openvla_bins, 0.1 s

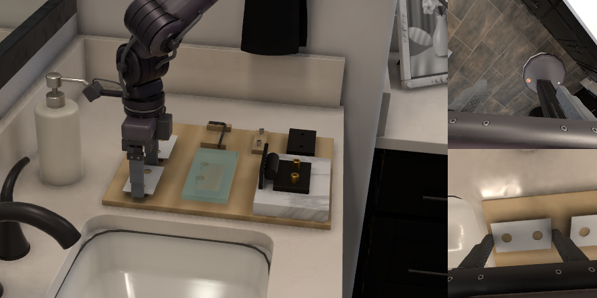R -134 43 1272, -3 87 49, 15 -48 87, 92. L 396 120 523, -3 87 49, -51 -43 74, 110. Base. Camera 697, 3 -87 -49

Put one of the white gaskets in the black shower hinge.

128 128 128 128 128 128 199 128 128 128 128 128 128 255 128 128 128
